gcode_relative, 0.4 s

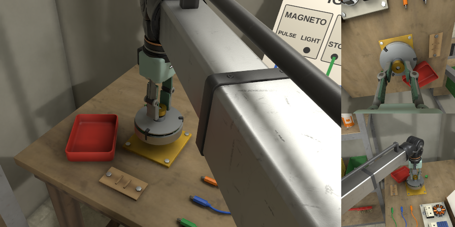R 569 -640 104, 0 0 -100, 21 98 0, 31. Base. Camera 363 -194 481, 29 -72 -62, -91 -41 5

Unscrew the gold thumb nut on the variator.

G91 G1 X-0.1 Y-0.2 Z0.3 A0.0 B0.0 C51.1 S23.0
